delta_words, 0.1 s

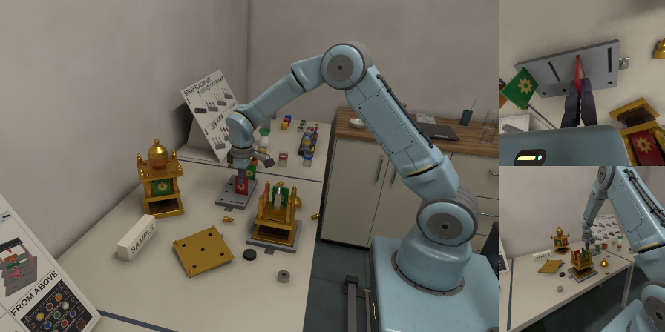R -8 523 907, 0 100 0, -26 0 -96, 3. Base. Camera 590, 2 46 89, 100 -3 0

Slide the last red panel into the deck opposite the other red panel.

R up 23 near 2 cw 1 close 2 B500500500
